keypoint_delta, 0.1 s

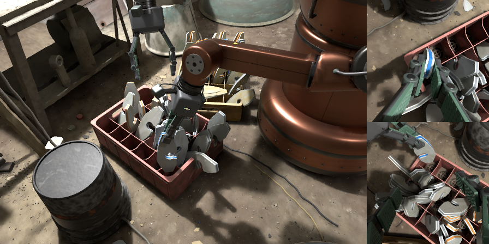R -118 490 687, 7 84 -54, -99 0 -12, 94. L -87 601 530, -40 91 -5, -11 0 99, 11. Camera 882, -5 72 69, 100 7 0

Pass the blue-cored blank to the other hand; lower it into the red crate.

L500560500501499489498499511
